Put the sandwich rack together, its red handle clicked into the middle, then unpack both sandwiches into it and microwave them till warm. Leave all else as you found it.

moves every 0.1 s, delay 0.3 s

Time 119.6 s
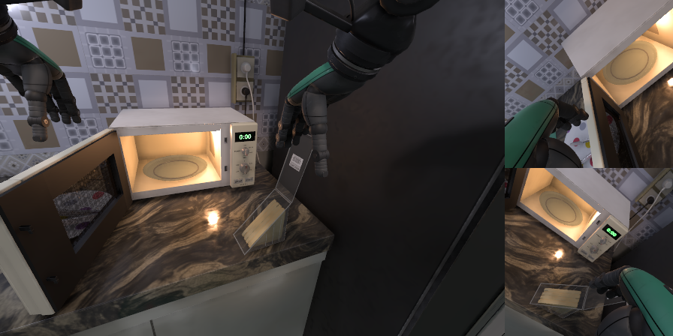C524 R520532329500600500468500595096t515488623i521606624m504606625r487607622l472604602e603496266 L418528338499600500533500406096t515512623i521394624m504394625r487393622l472396602e396526251 E481517

hold
E509501
E533504
E566508
E599511
E623514
E634515
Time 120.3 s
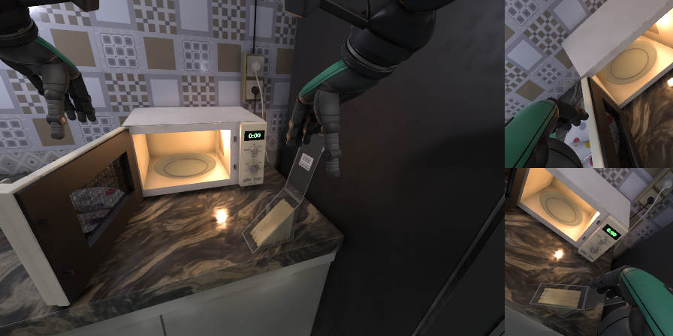C525 R527532327500600500474500597096t515488623i521606624m504606625r487607622l472604602e606496259 L426527344499600500526500404096t515512623i521394624m504394625r487393622l472396602e398525258 E485517

E630515
E611513
E578509
hold
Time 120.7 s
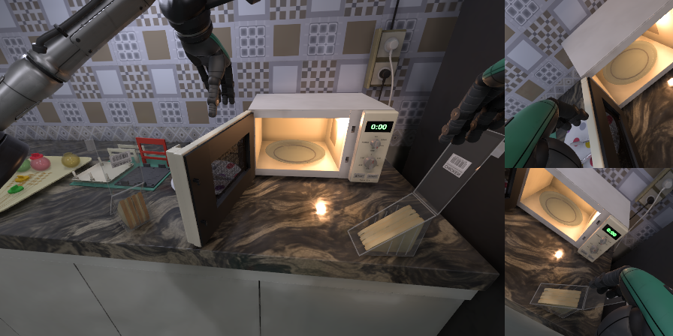C528 R573531302500600500525500597096t515488623i521606624m504606625r487607622l472604602e608495204 L492526366499600500476500403096t515512623i521394624m504394625r487393622l472396602e426524304 E515521

hold
hold
hold
hold
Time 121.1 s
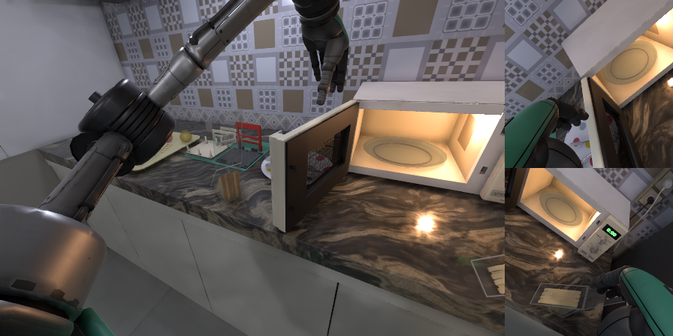C529 R593531275500600500555500584096t515488623i521606624m504606625r487607622l472604602e595494171 L537526361500600500446500416096t515512623i521394624m504394625r487393622l472396602e455524325 E534523

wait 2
R500498499 L500497499
R499491499e497491498 L499490499e506501500
R499482499e495480497 L499482498e510498498
R498475498501500499500e494473497 L499475498501500500500e511492496
R499473498e494472497 L499472499501500500500e512487495
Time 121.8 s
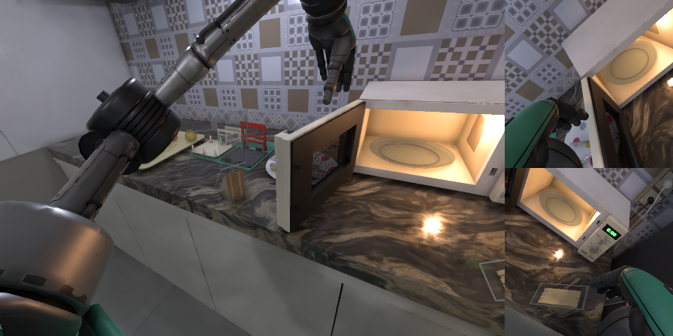C529 R593530273500600499556500583096t515488623i521606624m504606625r487607622l472604602e594494169 L539525361500600500445500416096t515512623i521394624m504394625r487393622l472396602e456524325 E534523

R500475499e494473499 L499475499e510486494
R500478501e495475500 L500479500e507485495
R500482502e497477500 L501483501e506486495
R501482501e497477500 L501483502e507486495
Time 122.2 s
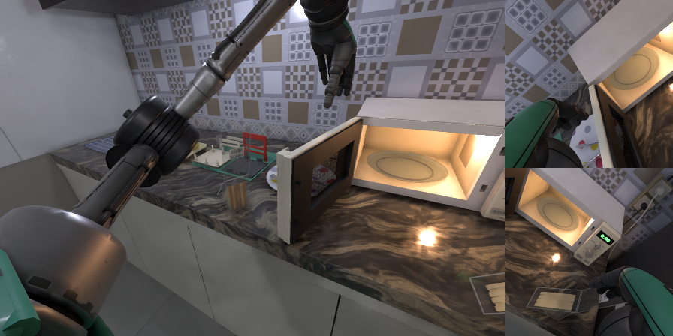C528 R595529276501600500556499583096t515488623i521606624m504606625r487607622l472604602e594493172 L541524363500600501445501417096t515512623i521394624m504394625r487393622l472396602e463529327 E534523

R501481500e498477500 L501482501e508487495
R500483500500500501500e498477500 L501484500500500500500e508488495
R500489501e499480501 L501490500e507493496
R501497501e500490501 L500498501e506501497
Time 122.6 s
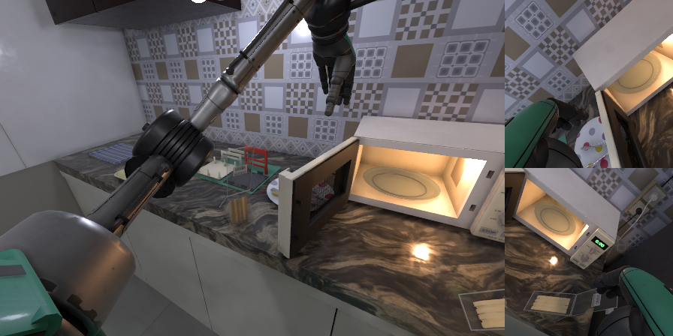C526 R598531280501600500556499583096t515488623i521606624m504606625r487607622l472604602e594493174 L543526367500600501445501417096t515512623i521394624m504394625r487393622l472396602e468533328 E534523

Re501499501
hold
L500498500500500500500
hold
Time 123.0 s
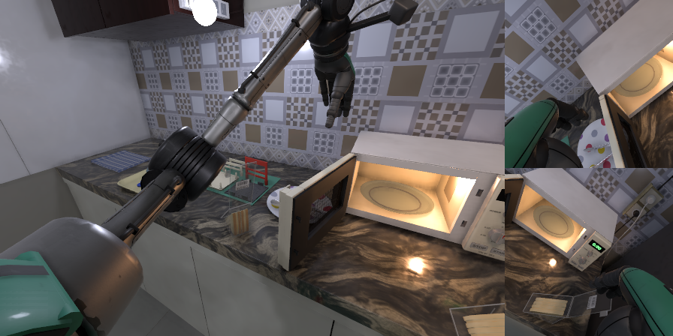C525 R600534282500600500556500583096t515488623i521606624m504606625r487607622l472604602e595493177 L545529370500600501445501417096t515512623i521394624m504394625r487393622l472396602e473539329 E534523

L500498499
B500503499
B499508496
B499514494
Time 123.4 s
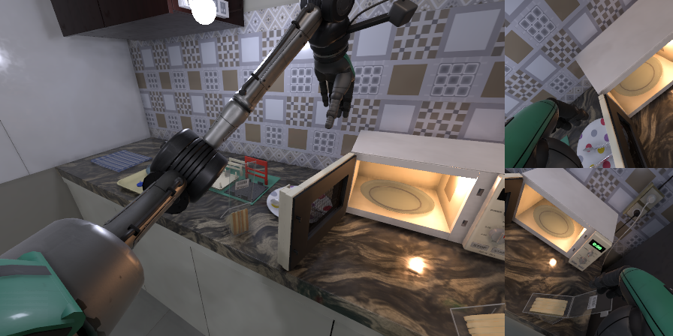C525 R599534282500600500556500583096t515488623i521606624m504606625r487607622l472604602e595494177 L545530369500600501445500417096t515512623i521394624m504394625r487393622l472396602e473539329 E534523

B499519492
B499524490
B498528488
B498533485
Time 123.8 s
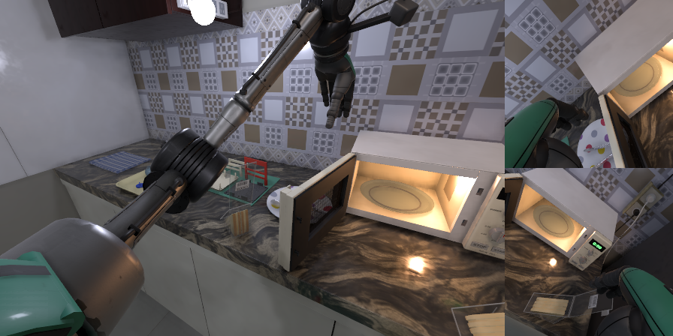C525 R599534282500600500556500583096t515488623i521606624m504606625r487607622l472604602e594494177 L545529369499600501445500417096t515512623i521394624m504394625r487393622l472396602e472539329 E534523

L499499500 B498537483
B497542482
B497546481
B498549479
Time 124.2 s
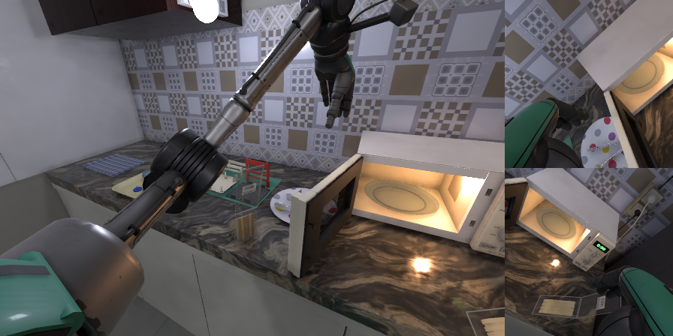C525 R599534282500600500556500583096t515488623i521606624m504606625r487607622l472604602e595494177 L545529369500600501445500417096t515512623i521394624m504394625r487393622l472396602e473539329 E534523

B498552477
B497555476
B497557475
B497559474
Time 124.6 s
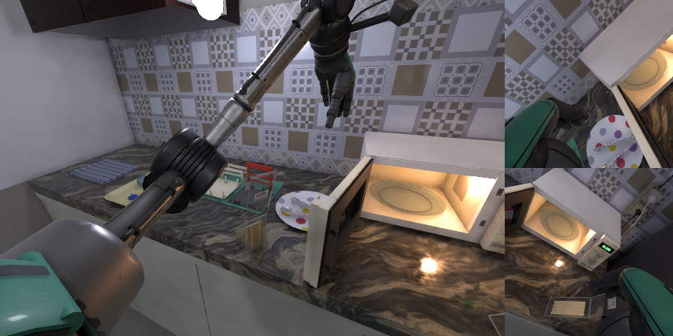C525 R599534282500600500556500583096t515488623i521606624m504606625r487607622l472604602e595494177 L545529370500600501445501417096t515512623i521394624m504394625r487393622l472396602e473539329 E534523

B497560474
B497561474
B497562473
R500500501 B497563473
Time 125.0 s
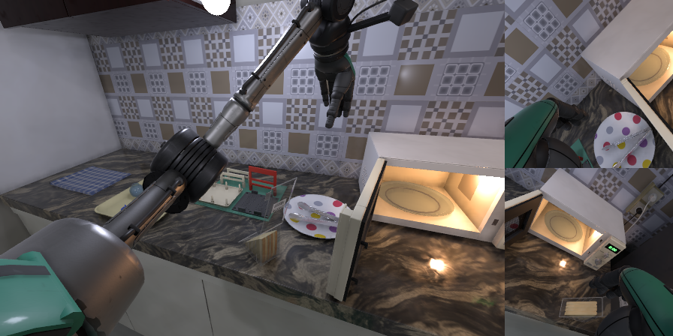C525 R599534282500600500556500583096t515488623i521606624m504606625r487607622l472604602e595494177 L545529370500600501445500417096t515512623i521394624m504394625r487393622l472396602e473539329 E534523

B497562473
B497561473
B497560474
B497558475
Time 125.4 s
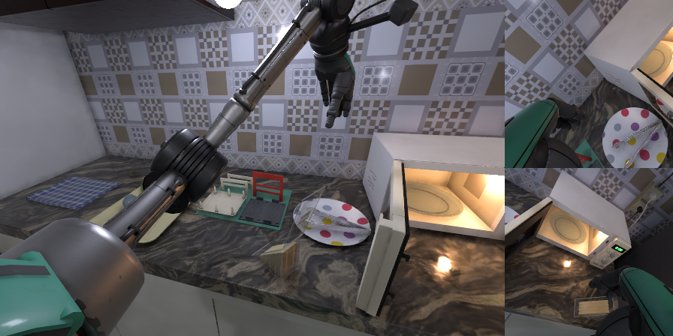C525 R599534282500600500556500583096t515488623i521606624m504606625r487607622l472604602e595494177 L545529369500600501445500417096t515512623i521394624m504394625r487393622l472396602e473539329 E534523

B497556476
B497553477
B497551478
B497547479
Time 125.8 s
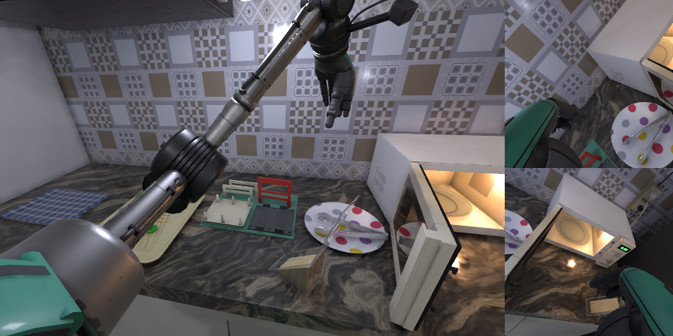C525 R599534282500600500556500583096t515488623i521606624m504606625r487607622l472604602e595493177 L545529369500600501445500417096t515512623i521394624m504394625r487393622l472396602e474539329 E534523

B498544481
B498540483
B498536484
B498531486
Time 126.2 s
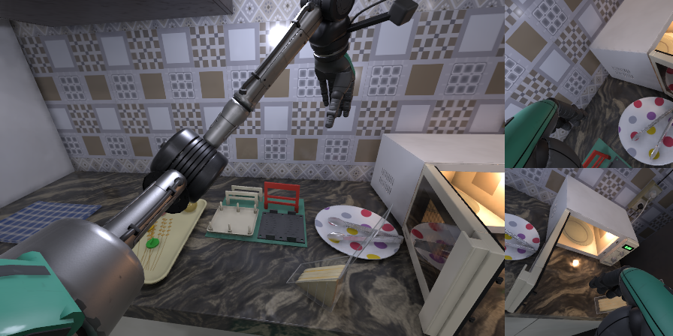C525 R599534282500600500556500583096t515488623i521606624m504606625r487607622l472604602e595493177 L545529369500600501445500417096t515512623i521394624m504394625r487393622l472396602e474539329 E534523

B498526489
B498521491
B499517493
B500512495
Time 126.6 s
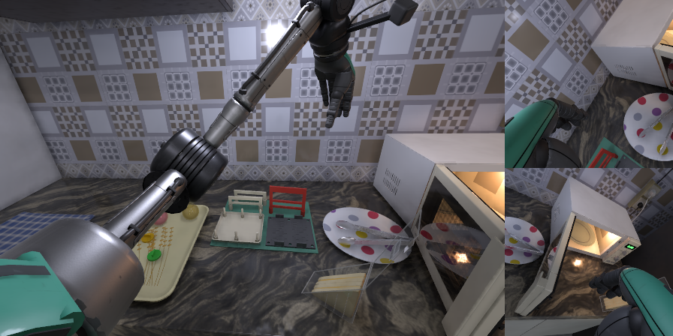C525 R599534282500600500556500583096t515488623i521606624m504606625r487607622l472604602e596493177 L545529369500600501445500417096t515512623i521394624m504394625r487393622l472396602e474539328 E534523

B500506497
hold
hold
hold
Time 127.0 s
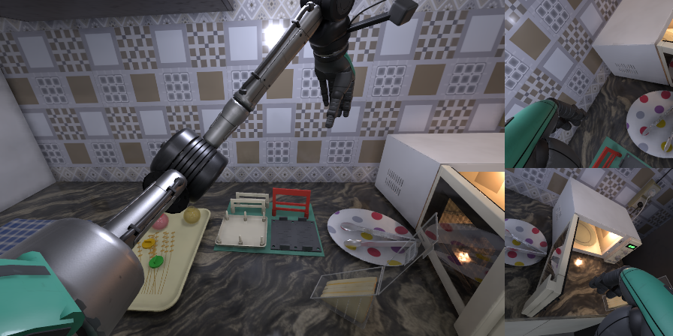C525 R599534282500600500556500583096t515488623i521606624m504606625r487607622l472604602e596493177 L545529369500600501445501417096t515512623i521394624m504394625r487393622l472396602e474539329 E534523

hold
hold
hold
hold
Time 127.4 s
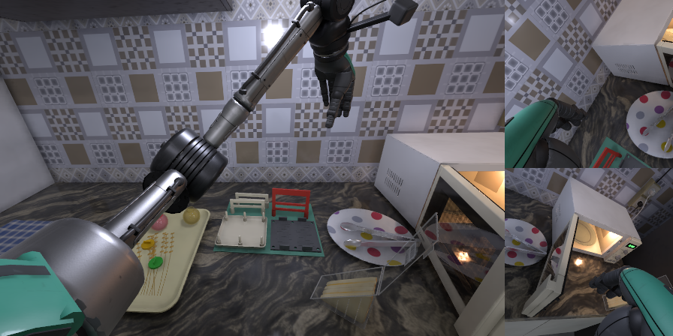C525 R599534282500600500556500583096t515488623i521606624m504606625r487607622l472604602e595493177 L545529369500600501445500417096t515512623i521394624m504394625r487393622l472396602e473539329 E534523

hold
L497511499501498500500t500498501i500502501m500503500r500503500l500502501
L493524499503496500500t500492501i500508501m500508500r500509500l500506503
L490538501505495500500t500489501i500511501m500512500r500512500l500508504
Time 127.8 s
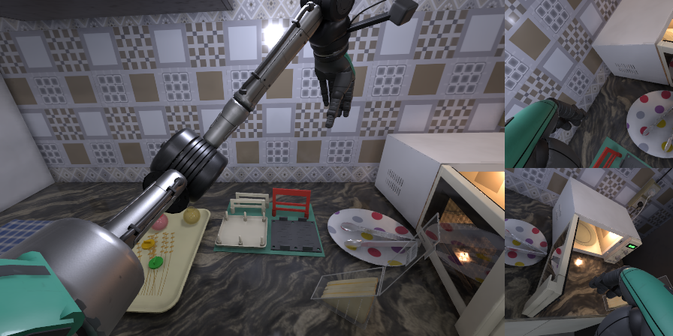C525 R599534282500600500556500583096t515488623i521606624m504606625r487607622l472604602e595493177 L545529369500600501445500417096t515512623i521394624m504394625r487393622l472396602e473539329 E534523

L487547501505493500500t500487500i500513500m500512500r500512500
L486553500505492501500t500488500i500511500m500512500r500512500l500505502
L486553500506492501500t500488500i500511500m500512500r500512500l501507503
L487552500506493501500t500486500i500512500m500512500r500512500l501512503
